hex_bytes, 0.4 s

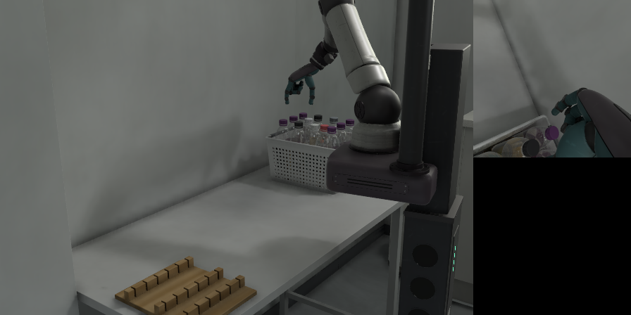R 214 385 1963, -3 100 7, -100 -3 4, 46, tips 15 5 125, 15 89 126, 6 43 74, -10 40 66, -22 39 60. Base. Camera 1453, -1 29 96, 100 2 0

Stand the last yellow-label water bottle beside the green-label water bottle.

8ED82260B8007F780282C800800800800800800800800800800800800800800800800800800
